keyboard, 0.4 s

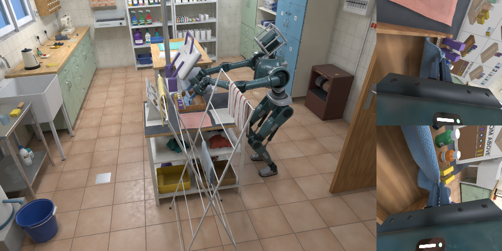R -50 1034 2311, -69 72 -10, -71 -70 -12, 4. L -18 1030 2120, -70 71 -10, -70 -70 -12, 4. Base. Camera 1134, -2 52 85, 100 4 0

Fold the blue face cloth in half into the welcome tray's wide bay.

R> d18 f15 w3 l1 x3 L> d18 f14 w2 l1 x4
